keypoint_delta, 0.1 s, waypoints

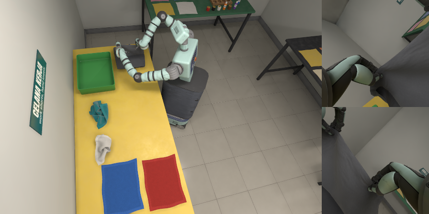R -120 1370 1490, -14 94 31, -39 -34 86, 0, tips 11 27 105, 18 39 104, 3 40 106. L -301 1368 1445, -20 82 53, 28 57 -77, 0, tips 20 -37 102, 17 -50 106, 4 -43 105. Base. Camera 1532, 8 87 49, 100 -9 0

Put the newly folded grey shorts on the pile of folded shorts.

R504518481504502495500499502t509545472i496474482m503483489 L504518480501501500501502500t499467476i498532481m501512492 B500500500
